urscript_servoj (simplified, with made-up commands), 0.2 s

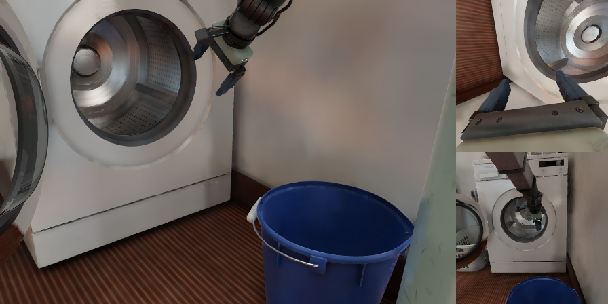R joints -32 56 81 81 39 -14 30, 627 398 478, 51 50 -70, 33 63 70, 94. Camera -253 260 627, 93 10 -36, 11 -99 3
servoj([-0.5558, 0.9777, 0.081, 0.081, 0.6850, -0.2473, 0.5258])
rq_move(0)

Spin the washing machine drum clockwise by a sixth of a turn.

servoj([-0.6198, 0.9740, 0.100, 0.100, 0.7858, -0.1032, 0.5615])
